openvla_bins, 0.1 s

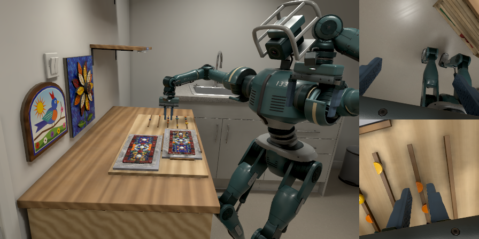R -66 -10 1381, -5 96 29, -100 -4 -5, 24. L 365 -35 666, -5 95 29, -55 -27 79, 110. Base. Camera 449, 5 -95 -29

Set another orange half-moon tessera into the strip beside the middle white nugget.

128 131 129 129 130 129 47 128 128 128 128 128 128 255 128 128 128
